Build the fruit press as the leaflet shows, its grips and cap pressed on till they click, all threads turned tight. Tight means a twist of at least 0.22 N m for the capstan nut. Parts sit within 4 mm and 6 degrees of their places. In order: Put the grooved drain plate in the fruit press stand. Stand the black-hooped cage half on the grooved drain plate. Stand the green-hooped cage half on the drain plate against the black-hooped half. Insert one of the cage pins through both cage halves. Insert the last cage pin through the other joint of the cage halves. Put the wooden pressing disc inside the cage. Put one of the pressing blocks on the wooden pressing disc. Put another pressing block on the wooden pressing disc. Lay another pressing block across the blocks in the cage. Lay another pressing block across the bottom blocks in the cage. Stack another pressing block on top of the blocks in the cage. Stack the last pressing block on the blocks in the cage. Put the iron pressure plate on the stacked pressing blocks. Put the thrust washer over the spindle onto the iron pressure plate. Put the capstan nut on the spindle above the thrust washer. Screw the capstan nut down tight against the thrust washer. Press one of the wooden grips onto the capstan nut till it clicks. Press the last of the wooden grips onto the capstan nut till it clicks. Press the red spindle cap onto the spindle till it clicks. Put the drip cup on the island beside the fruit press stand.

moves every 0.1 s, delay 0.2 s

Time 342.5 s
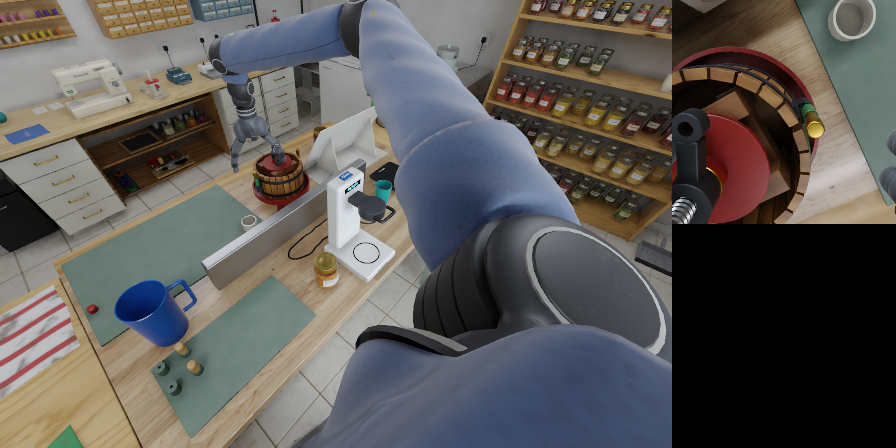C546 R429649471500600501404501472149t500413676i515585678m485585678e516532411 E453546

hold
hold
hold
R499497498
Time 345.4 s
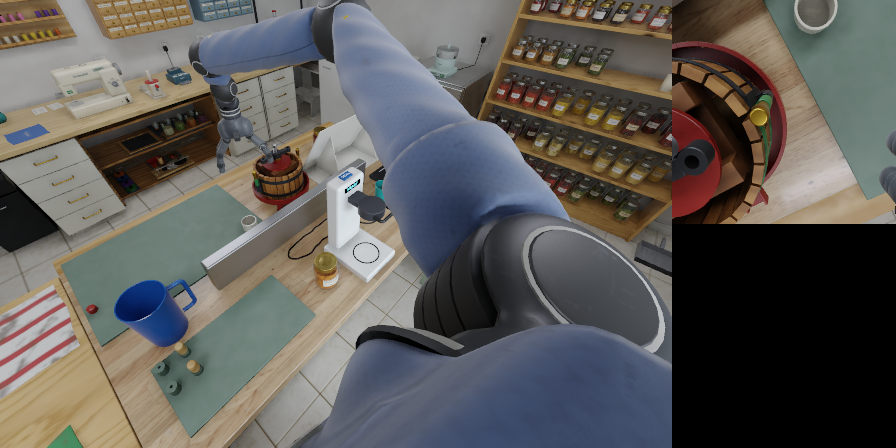C546 R417649470501600500403500475149t500412676i515584678m485583678e502533408 E453546

R502465483500496501500i500489500m500488500
R500462472500495500500t500495500i500489500m500488500e512477498
R497474454500493500500t500491500i500488500m500488500
R495489438500492500500i500489500m500488500
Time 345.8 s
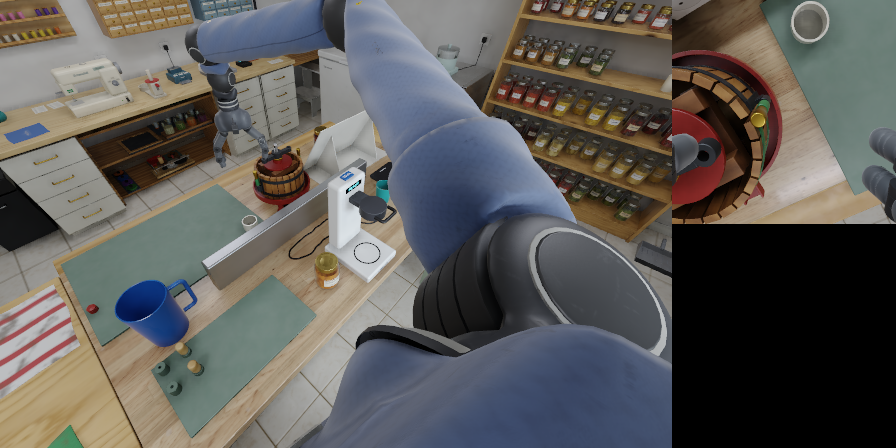C546 R418638463499600500404499471121t500424677i515569678m485567678e510525408 E453546

R493499430499492500500i500488500m500488500
R492500430499492500500i500488500m500488500e504497500
R491500431499492499500i500488500m500488500
R491499430499492499500i500488500m500488500e496494498
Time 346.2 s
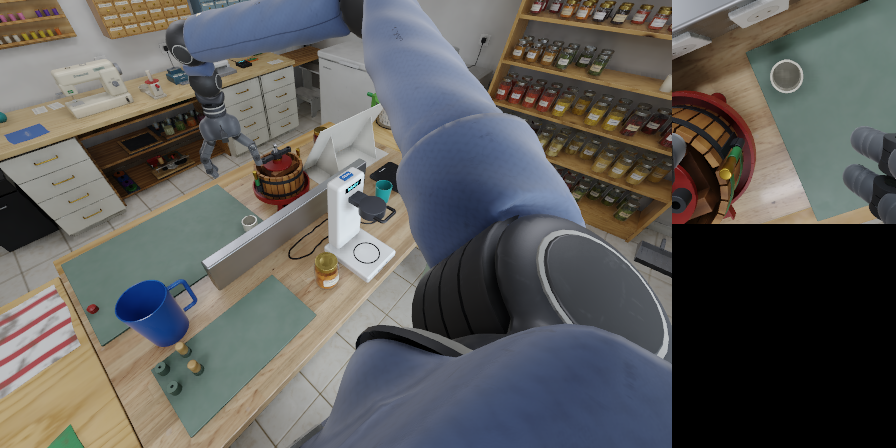C546 R414635437499600501408500460115t500416677i515554678m485552678e517522409 E453546

R492499430499492500500i500488500m500488500e491485495
R492499428499492500500i500488500m500488500e489486495
R492499429499492500500i500488500m500488500e487494496
R492500429498492500500i500488500m500489500e485499497
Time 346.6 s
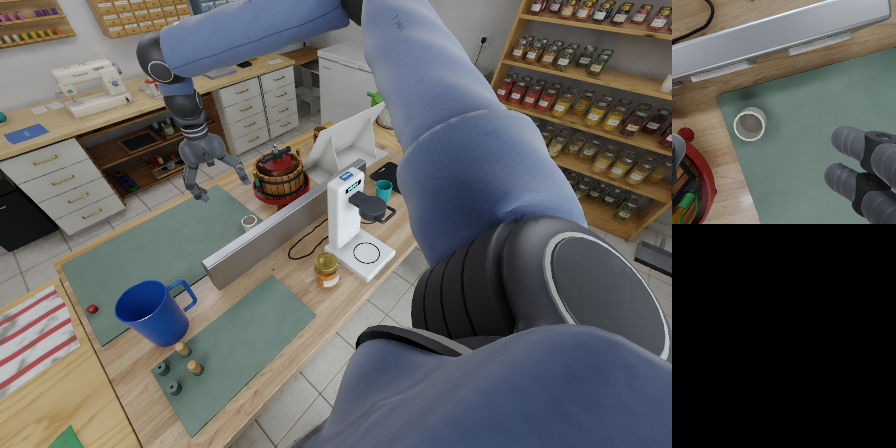C546 R411635408500600501413501450101t500416677i515540678m485538678e514516407 E453546

R492500431498492500500t500519500i500497499m500498499e481499496
R492500431499492500500t500534501i500490497m500490497e477499495
R491500431499492500500t500516500i500496500m500497500e474499494
R491500430499493500500t500512499i500497501m500498501e470499492
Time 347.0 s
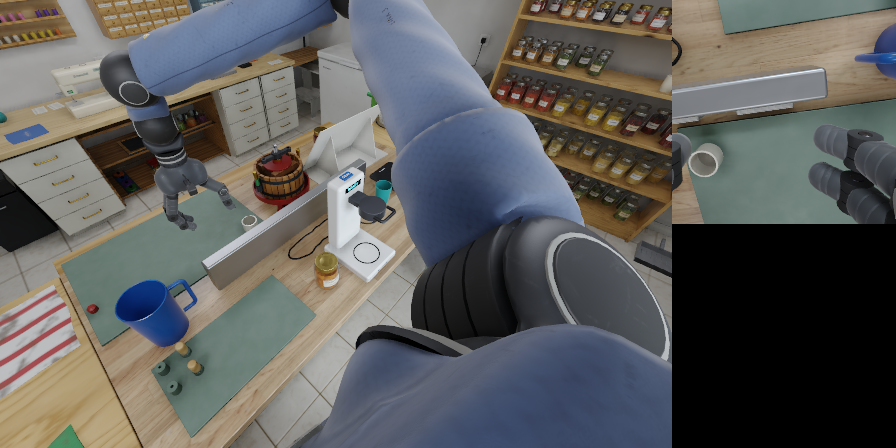C546 R407636376499600501421500439065t500440678i515528677m485527676e506513405 E453546

R492500431499493500500t500510499e467500490
R492500431499492500500e464500488
R492502430499492500500t500512500e462500487
R492506432499492500500t500512500
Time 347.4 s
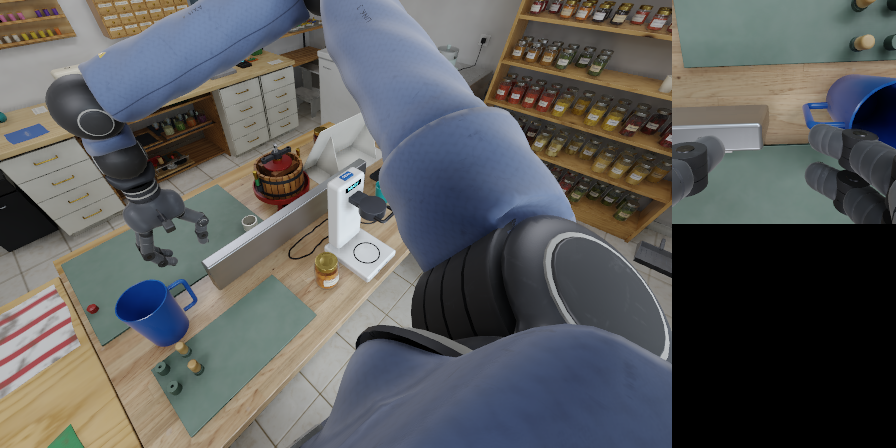C546 R404636351500600501427500432055t500449677i515527678m485527678e491512400 E453546

R493520438499493499500t500512500
R494536448499494500500t500512500
R496552465499496500500t500509500i500499500m500499500e466537493
R498561481499498500500t500515496i500488497m500488497e476542498
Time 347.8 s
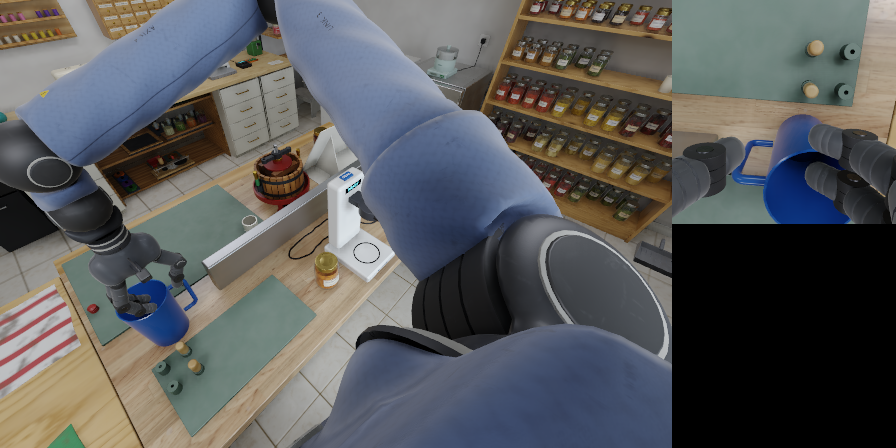C546 R401645326500600501435501424041t500463677i515527678m485527678e472517394 E453546

R500562493t500503500i500501500m500500501e485547502
R501556498t500506499i500497499m500497499e492545504
R501544499t500498502i500506501m500506501e497543505
R500530499e501533505
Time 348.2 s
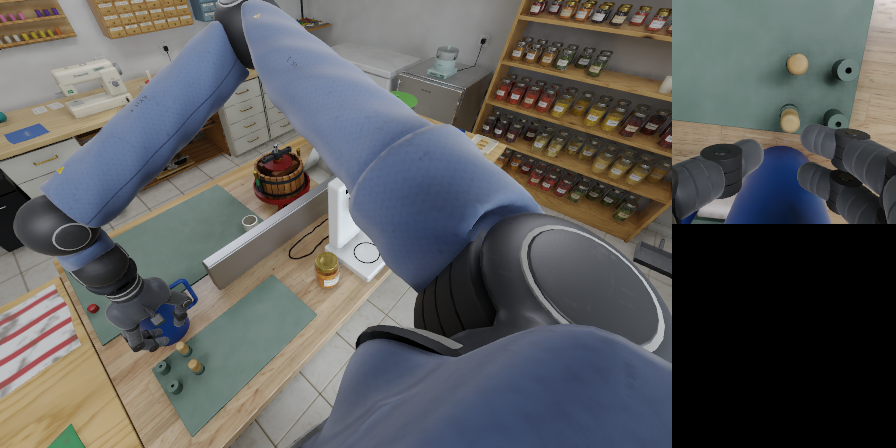C546 R401670321501600500436500423028t500472676i515523677m485523678e463535392 E453546

R500514499e503517504
hold
hold
R500499499
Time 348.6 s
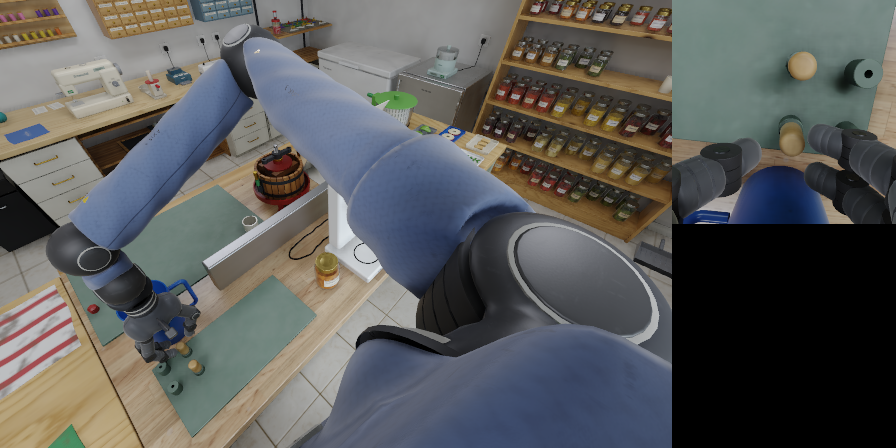C546 R401679321500600500436500423032t500472677i515527678m485527678e462544393 E453546

hold
hold
R500500500
R499500500
R499500500
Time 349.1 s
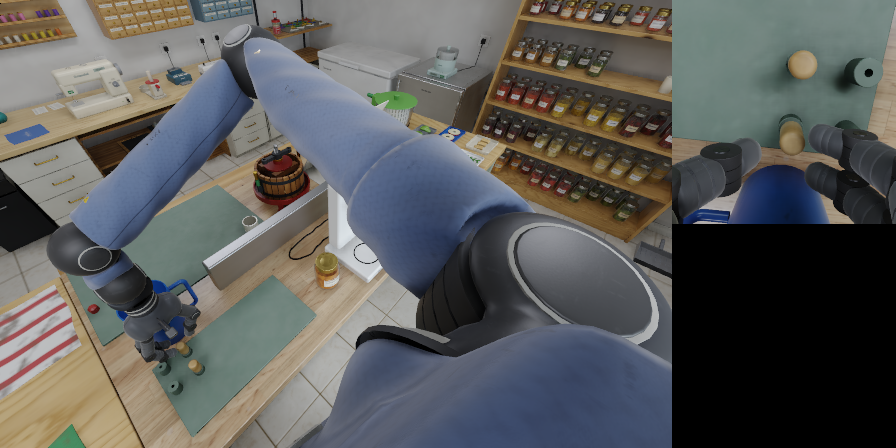C546 R401679321500600500436500423032t500472677i515527678m485527678e463544393 E453546

hold
hold
hold
R500508497
R500517495
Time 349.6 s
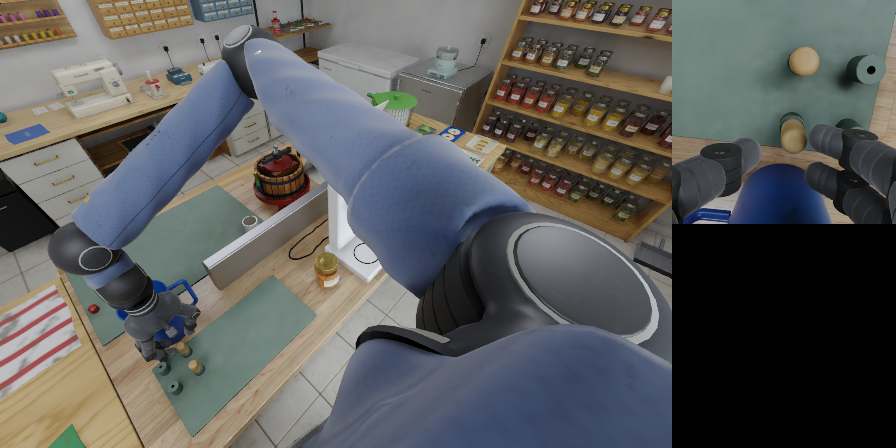C546 R401679322500600500436500423032t500472677i515527678m485527678e463544393 E453546

R500520496
R500515498
R500508498
hold
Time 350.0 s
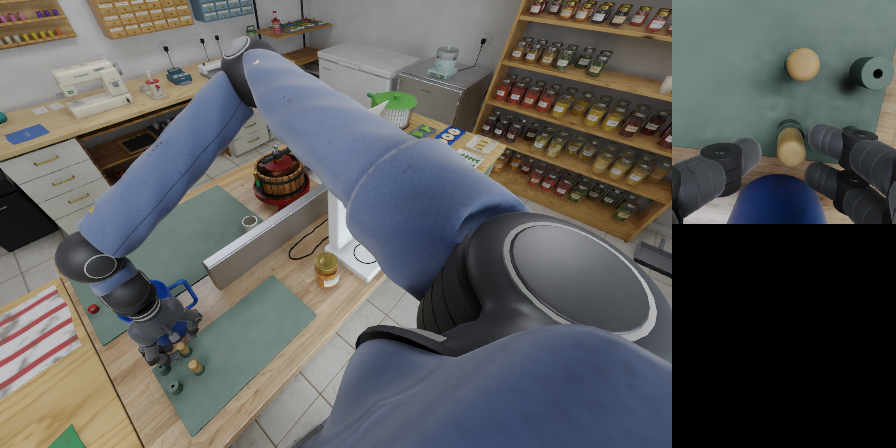C546 R401687321500600500436500423032t500472677i515527678m485527678e461550393 E453546

hold
hold
hold
Rt500505499i500497500m500497500
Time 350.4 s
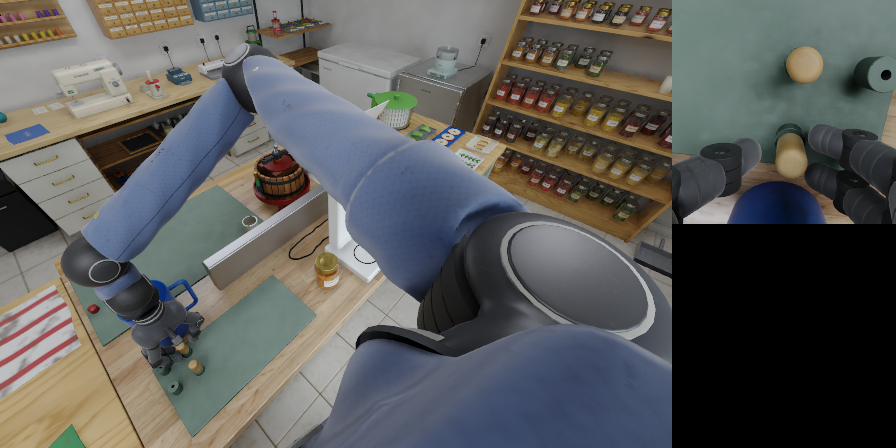C546 R400688321500600500436500423032t500472677i515527678m485527678e461551393 E453546

Rt500506500i500496500m500496500
Ri500496500m500496500
Rt500504500i500496500m500496500
Rt500505500i500496500m500496500
Rt500505500i500496500m500496500
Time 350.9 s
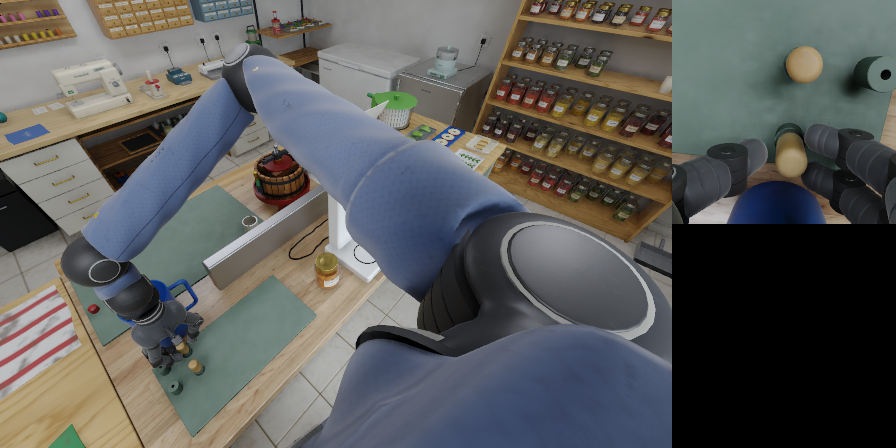C546 R400688321500600500436500423023t500477677i515523678m485523678e461551393 E453546

Rt500505500i500496500m500496500
Rt500505500i500496500m500496500
Rt500505500i500496500m500496500
Rt500506498i500496499m500496499
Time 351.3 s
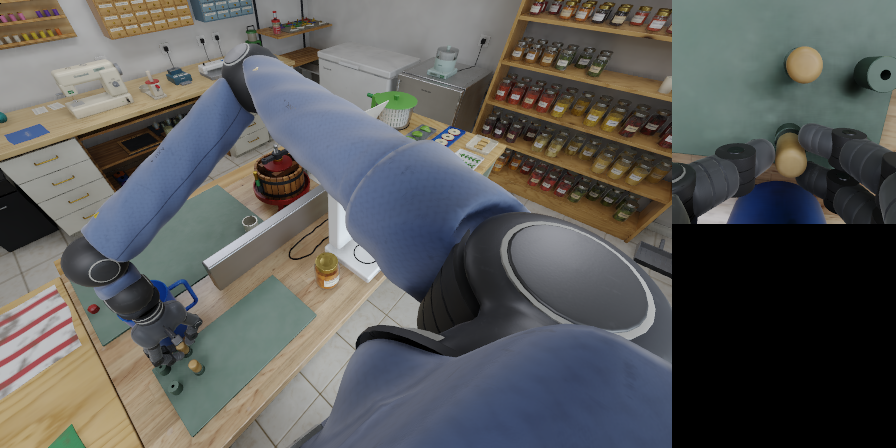C546 R400688321500600500436500423014t500483677i515519678m485519678e461551393 E453546

Rt500519490i500485494m500486494
Rt500531481i500475488m500476488
Rt500533479i500472486m500472486
Rt500532481i500473487m500472487
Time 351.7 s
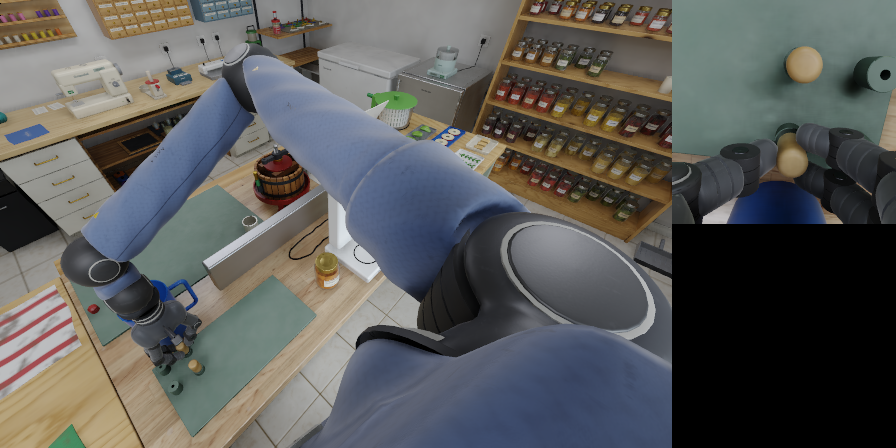C546 R400688321500600500436500423008t500487676i515517678m485517678e461551393 E453546

hold
hold
R501488499
R501477499e505484502
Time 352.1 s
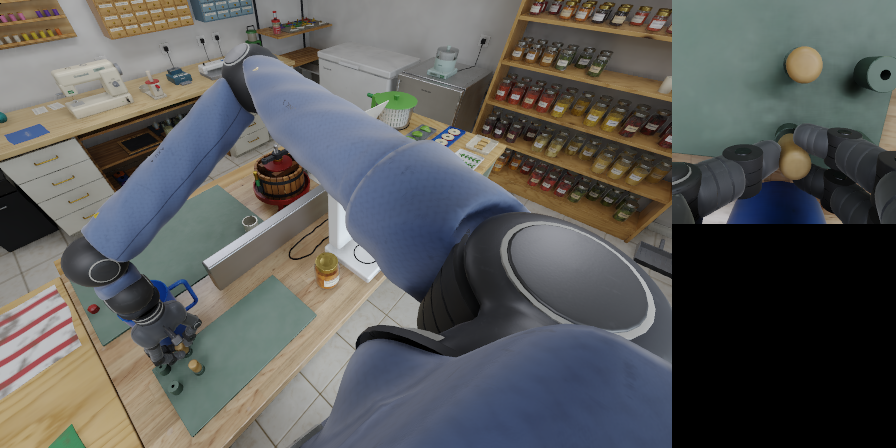C546 R400688321500600500436500423006t500488675i515516677m485517677e461551393 E453546

R500465499e506475502
R501457498e508470502
R500445498e511463503
R501438498e514460503
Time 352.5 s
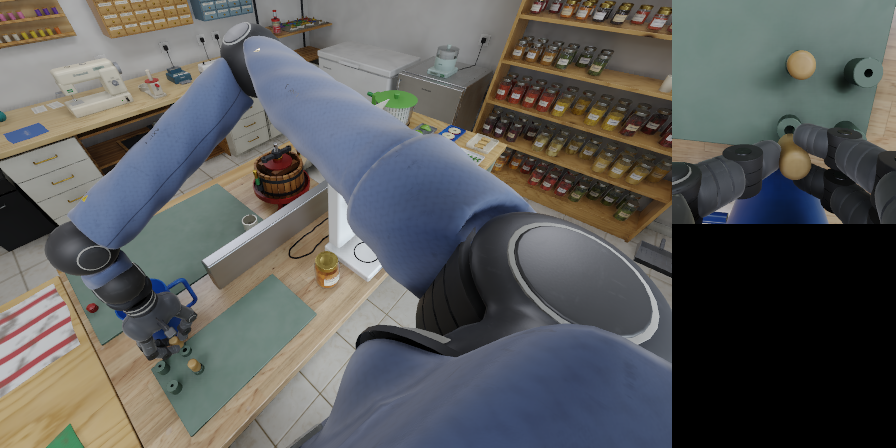C546 R401673321499600500436500423006t500488675i515516677m485517677e463539393 E453546

R500432502500499500500e518455502
R503435508500498499500t500531482m500471486e523456502
R507440523500495499500e535460507
R511451538500492499500e545469513
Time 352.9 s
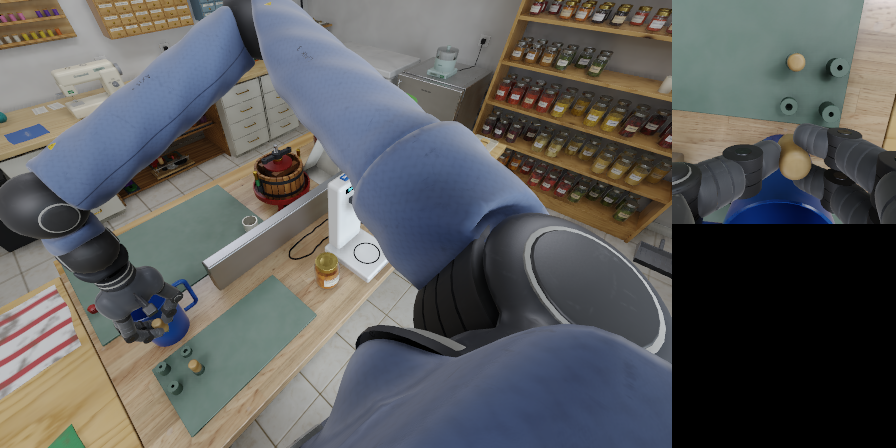C546 R402644324499600500438500422006t500488675i515516677m485517677e471521394 E453546

R515467551500489499500e551481517
R518482560500488499500e553491518
R519493563501487499500e552499518
R519495562501487499500e547500514
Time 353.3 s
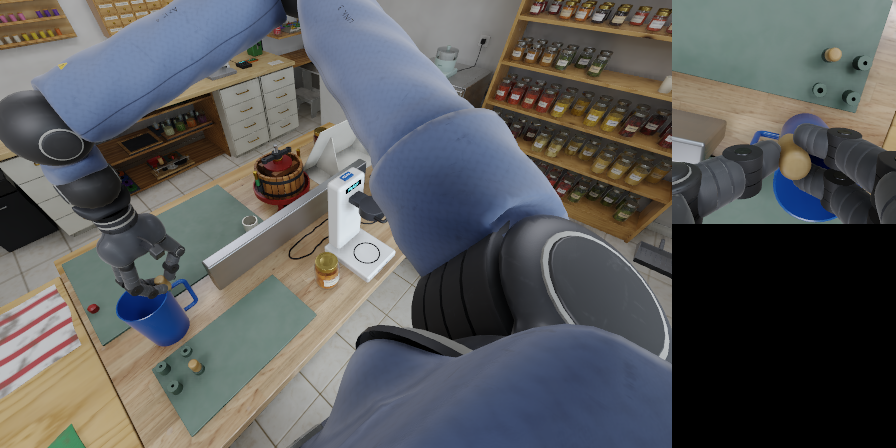C546 R407632343500600499449499414006t500488675i515516677m485517677e491511401 E453546

R519496562501487499500e545502512
R519496562501487500500e544502510
R519496563501487500500e541502508
R519496562502487500500e536503506
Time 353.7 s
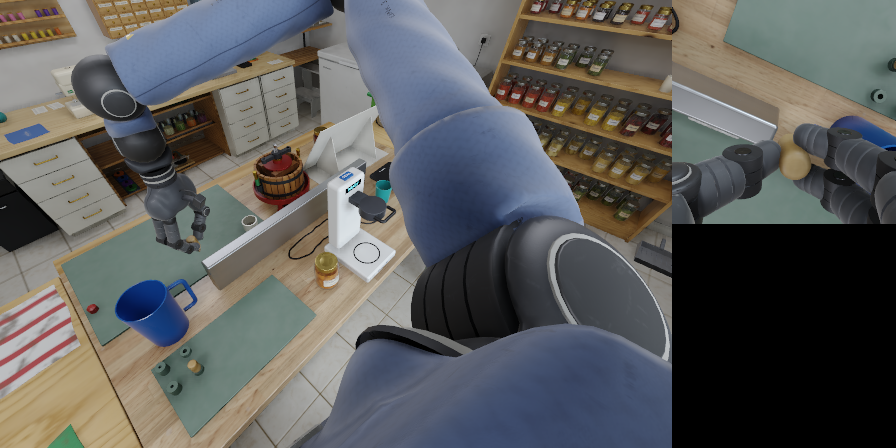C546 R415631370500600499467499406006t500488675i515516677m485517677e512511405 E453546

R519496562502487499500e532503505
R519496563501486499500e529503504
R519496563501486499500e526503503
R519496563502487500500e522503502
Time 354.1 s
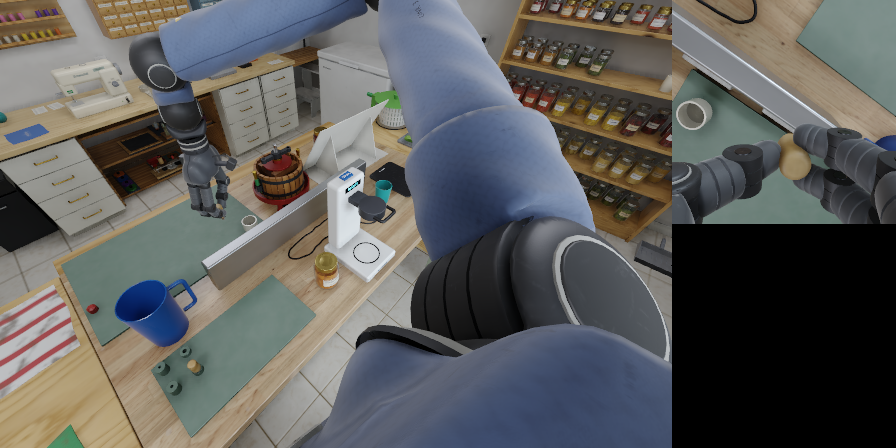C546 R423630397500600499486499401006t500488675i515516677m485517677e526512407 E453546

R519496562502487500500e517502501
R519495563501487500500e512502501
R519495563501487499500e507503501
R519496564502487499500e502501500
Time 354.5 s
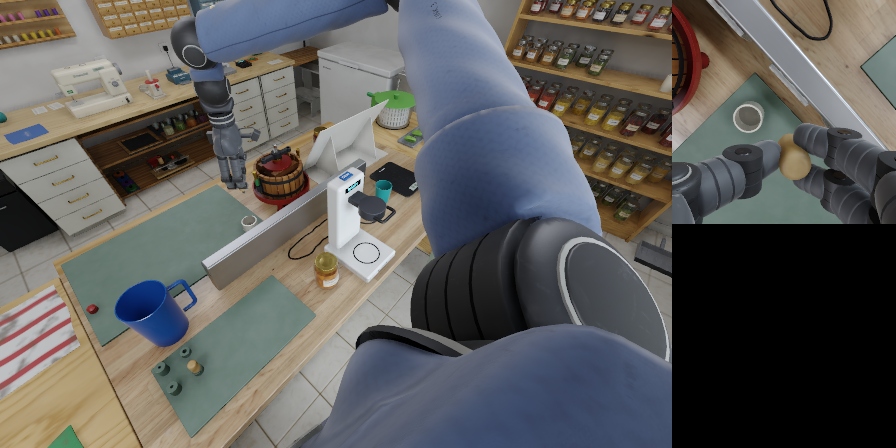C546 R432629428500600499508499400006t500488675i515516677m485517677e534512408 E453546

R518496562502487500500e498501500
R519496562502486500500e494502501
R520495563501486499500e488503501
R519495563501487499500e482505501
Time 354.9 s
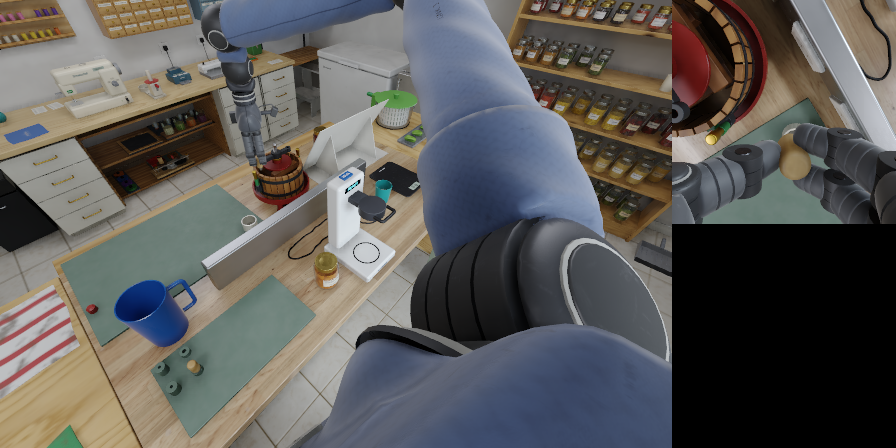C546 R439628452500600499525499403006t500488675i515516677m485517677e535512407 E453546

R518496562502487500500e477505501
R518496562502487500500t500530483i500473487
R517496558502488499500e467516502
R514498551502489499500e464523503
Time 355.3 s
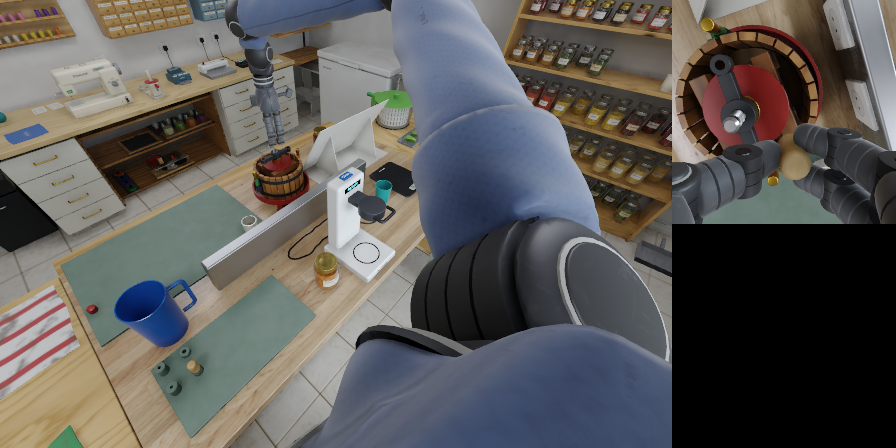C546 R448627480499600499543499410006t500488675i515516677m485517677e527513407 E453546

R509507534502492500500e471524504
R505513516501496500500
R501510503
hold
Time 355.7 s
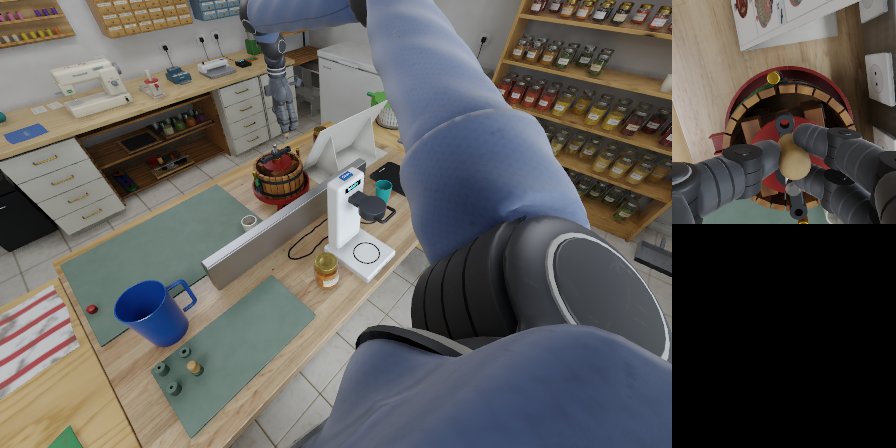C546 R453631496500600499554499416006t500488675i515516677m485517677e519520408 E453546

R499498497
R500498497501500500500
hold
R500500498
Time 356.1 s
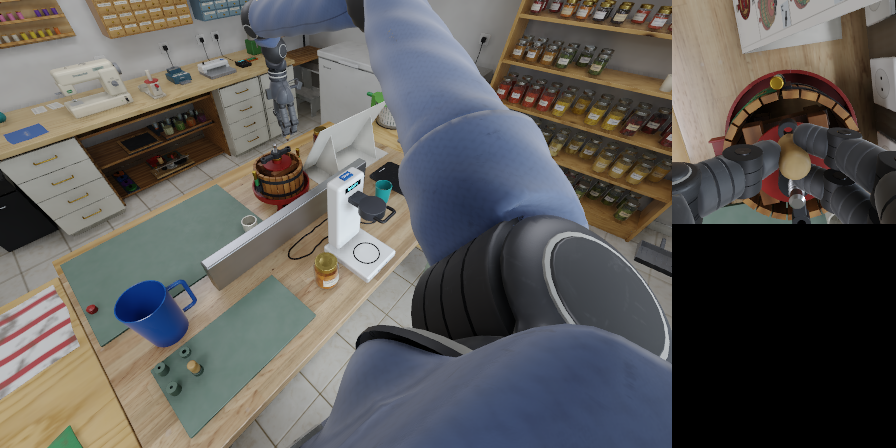C546 R453631496500600500554500416006t500488675i515516677m485517677e519521409 E453546

R500504499497500500500m500470485
R500508500494500501500
R499511501493500501500
R500511501494500501500
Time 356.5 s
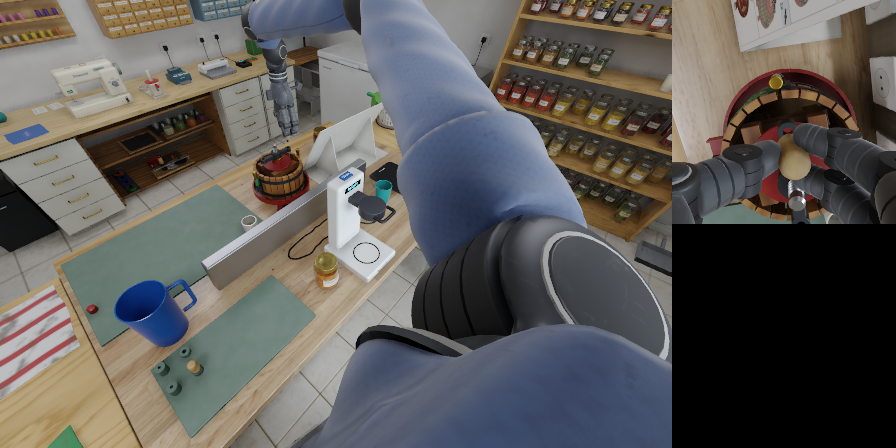C546 R452634497499600494554496416006t500488675i515516677m485517677e514523409 E453546

R500508499496500501500
R501506497
R502509496
R502511496
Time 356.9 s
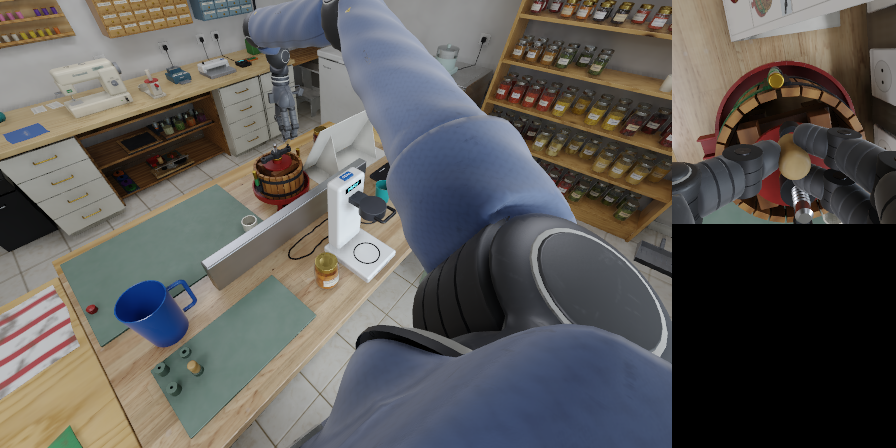C546 R452638497497599489554492416006t500488675i515516677m485517677e507529408 E453546

R501517497
R501522497t500532481i500474488m500473488
R502522497
hold
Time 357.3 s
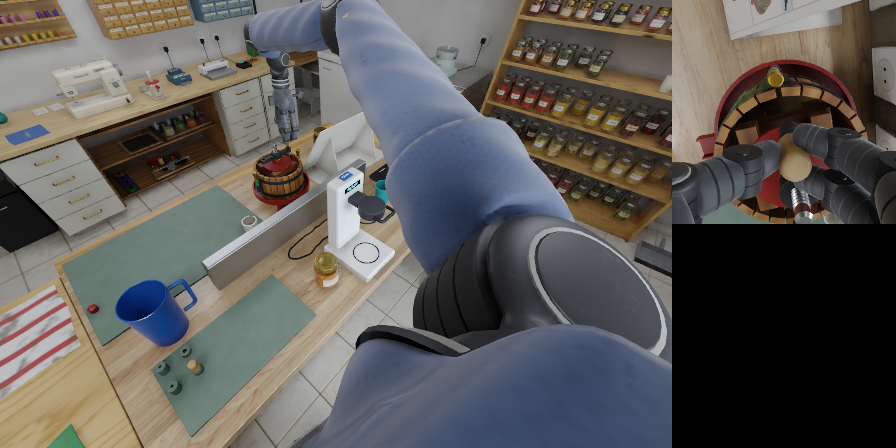C546 R451639499497599490554493416006t500488674i515515676m485517677e505532410 E453546

hold
hold
R502513498
R502505498
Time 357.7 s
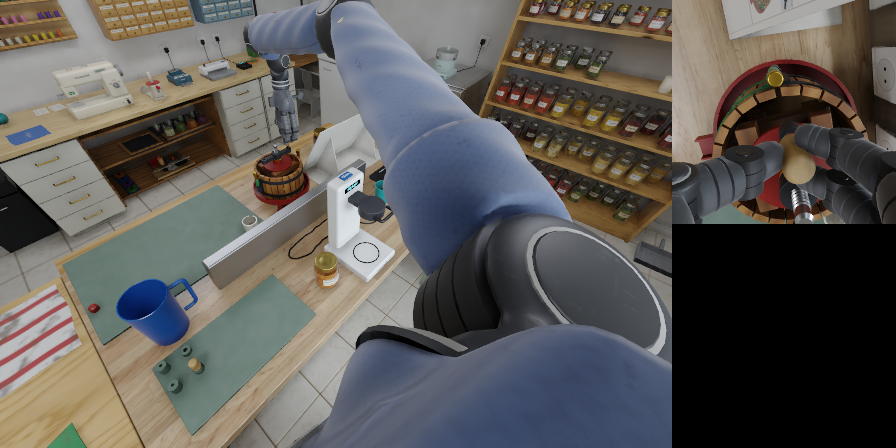C546 R451639500497599490554493416005t500490673i515517676m485518677e504533411 E453546

R502498498
R502493497
R502492496
hold
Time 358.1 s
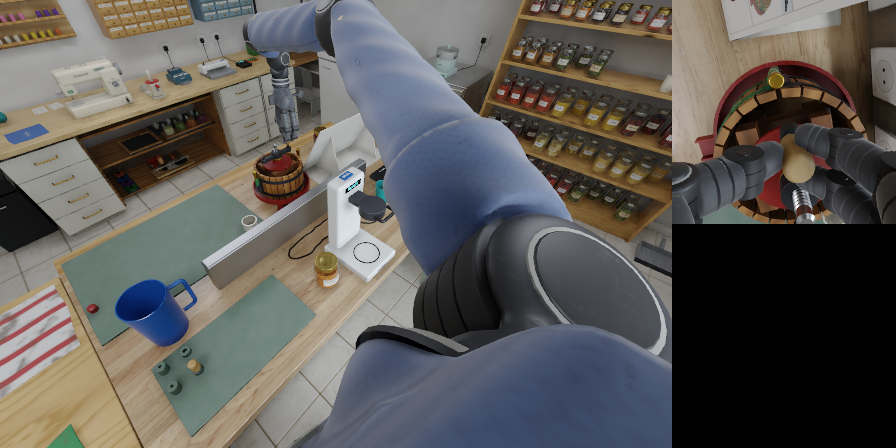C546 R452638498498599489554492416006t500489674i515517677m485518678e505531408 E453546

hold
hold
R500497495
R499497494
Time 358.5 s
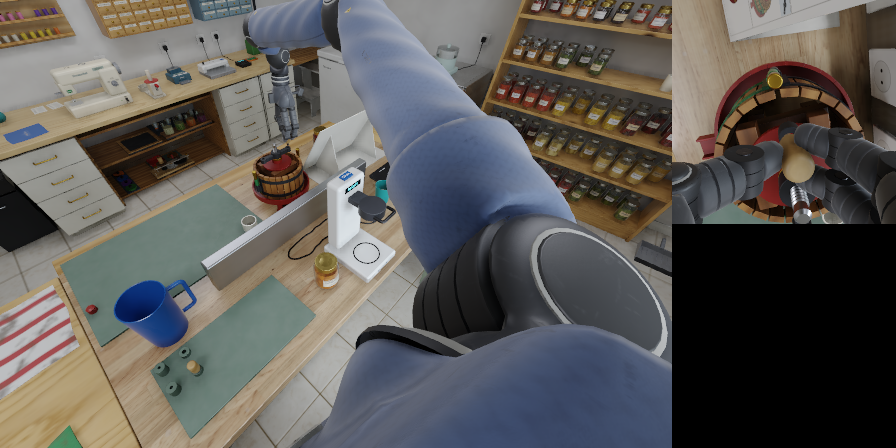C546 R452637497497599489554493416006t500489674i515516677m485518678e507529408 E453546

hold
hold
R501499496
hold
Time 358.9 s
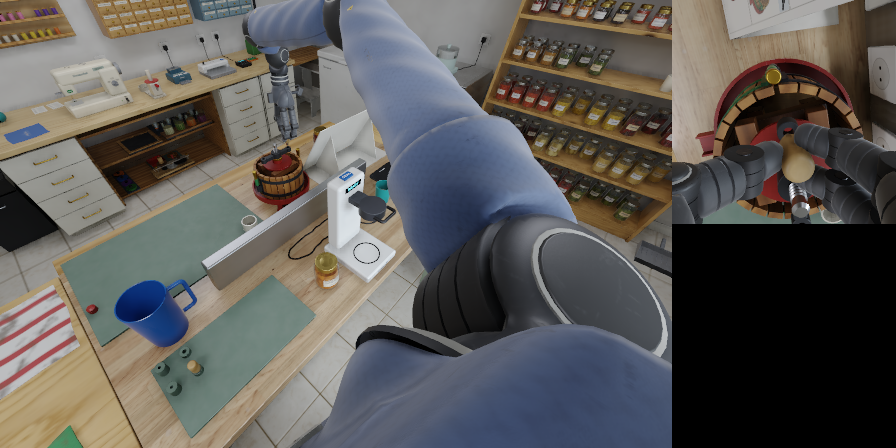C546 R452637497498599489554492416006t500489674i515516677m485518678e508528408 E453546

hold
R500502497
R500506497
R501510497
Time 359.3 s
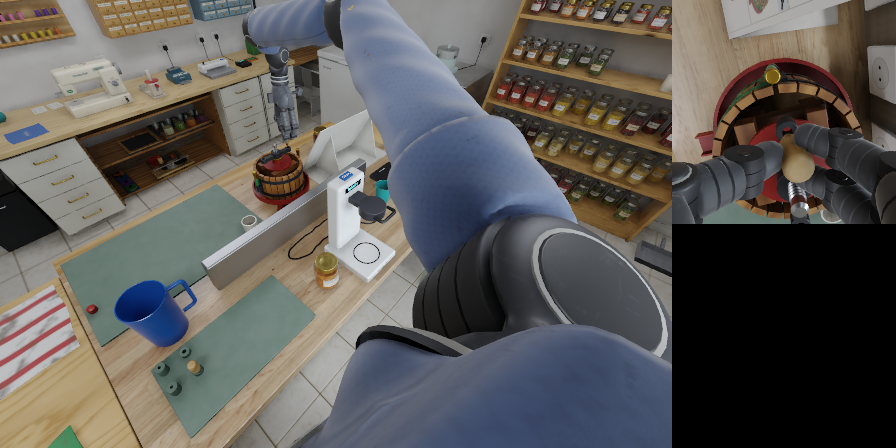C546 R452637496497599489554492416006t500489674i515516677m485518678e508528408 E453546

R501512497
R501514497
R500513497
R501509496
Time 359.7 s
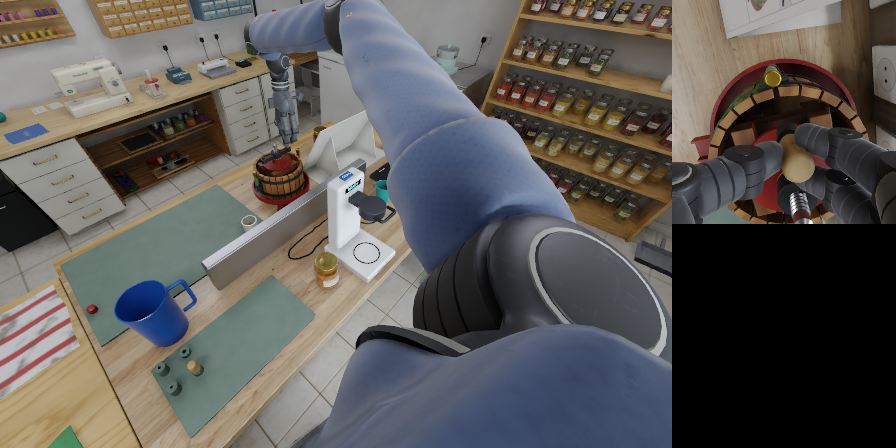C546 R452642497498599489554492416006t500489674i515516677m485518678e508531409 E453546

hold
R501509496
hold
R501508496
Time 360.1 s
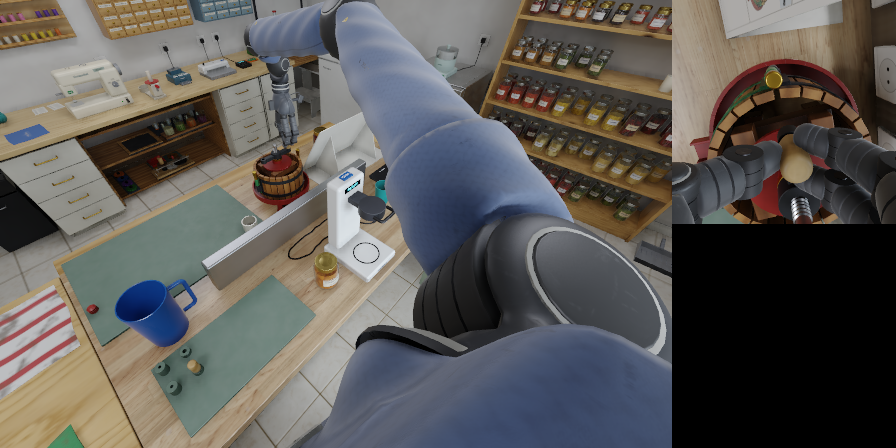C546 R451643497498599489554492416006t500489674i515516677m485517677e506533410 E453546

R501502496
R501496496
R501495496
hold
